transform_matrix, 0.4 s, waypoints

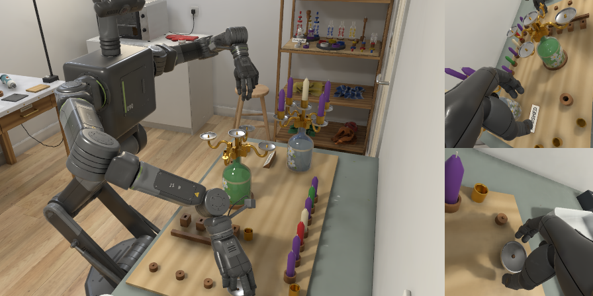R 588 -397 804, 0 0 -100, 76 -65 0, 65, tips 15 6 125, 23 86 125, 6 86 125, -10 40 66, -21 39 59. L 380 257 1056, 0 0 -100, -64 76 0, 47, tips 14 -16 124, 24 -78 125, 6 -77 125, -10 -40 66, -21 -39 60. Base. Camera 805 -1046 1571, -32 82 -48, 93 36 -2
right matrix: 0.646 0.763 0.000 0.588 0.763 -0.646 -0.004 -0.397 -0.003 0.002 -1.000 0.804; gripper: 0.065; thumb: 0.015 0.006 0.125; index: 0.023 0.086 0.125; middle: 0.006 0.086 0.125; ring: -0.010 0.040 0.066; little: -0.021 0.039 0.059
left matrix: -0.765 -0.644 -0.001 0.380 -0.644 0.765 0.000 0.257 0.001 0.001 -1.000 1.056; gripper: 0.047; thumb: 0.014 -0.016 0.124; index: 0.024 -0.078 0.125; middle: 0.006 -0.077 0.125; ring: -0.010 -0.040 0.066; little: -0.021 -0.039 0.060
base: 0.000 0.000 0.000

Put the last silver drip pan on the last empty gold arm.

right matrix: 0.646 0.763 0.000 0.588 0.763 -0.646 -0.003 -0.398 -0.003 0.002 -1.000 0.801; gripper: 0.052; thumb: 0.015 0.012 0.125; index: 0.023 0.078 0.125; middle: 0.006 0.078 0.125
left matrix: -0.765 -0.644 -0.001 0.380 -0.644 0.765 -0.001 0.257 0.001 0.000 -1.000 1.056; gripper: 0.046; middle: 0.006 -0.078 0.125; ring: -0.010 -0.041 0.066
